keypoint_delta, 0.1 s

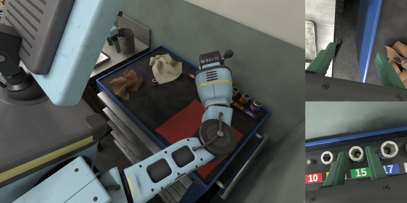R 301 565 602, 41 80 44, 72 1 -69, 34. L -186 512 770, 11 99 8, 61 0 -79, 70. Base. Camera 761, 1 78 63, 100 -1 0

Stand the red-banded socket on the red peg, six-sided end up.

R497490497499500499499500499 L523500469507497509519497506 B500500500
